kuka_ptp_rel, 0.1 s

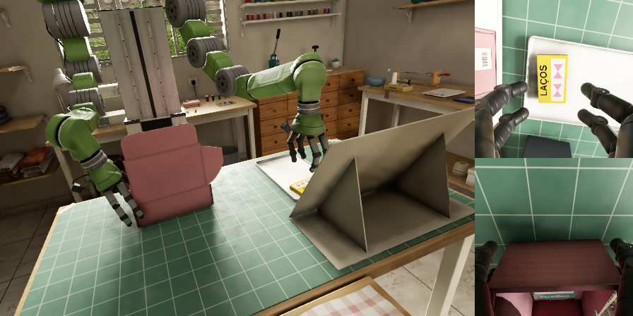R joints -5 -8 52 51 161 118 -41, 493 -76 42, -5 34 -94, -99 -14 0, 126, tips 19 -74 147, 18 74 146, -18 78 144, -18 -76 145. L joints 27 30 13 60 132 131 119, 555 440 95, 0 0 -100, -97 -23 0, 62, tips 18 39 146, 18 -39 147, -18 -39 147, -18 39 146. Torso joints 825. Base. Camera 1206 88 453, -89 19 -41, 25 96 -9

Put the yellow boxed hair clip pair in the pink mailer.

R: SET_middle({middle_x 0.0, middle_y 0.1, middle_z 0.9})
L: PTP_REL {A1 -0.01, A2 0.40, A3 -1.71, A4 -0.62, A5 1.97, A6 -3.15, A7 1.98}
L: GRIP(67.6)
